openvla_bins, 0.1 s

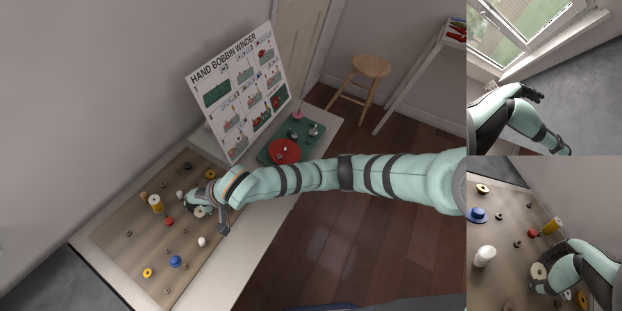R -89 148 625, -3 60 80, -92 -32 21, 29, tips 13 19 104, 20 60 105, 5 60 105. L -120 418 47, -3 61 79, 100 -5 7, 81, tips 13 10 103, 18 -89 104, 3 -90 105. Base. Camera 612, 3 -61 -79

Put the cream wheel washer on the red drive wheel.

128 128 128 128 128 128 44 128 128 128 128 128 128 128 128 128 128 128 128 128 128 128 255 128 128 128 128 128 128 128 128 128 128 128 128
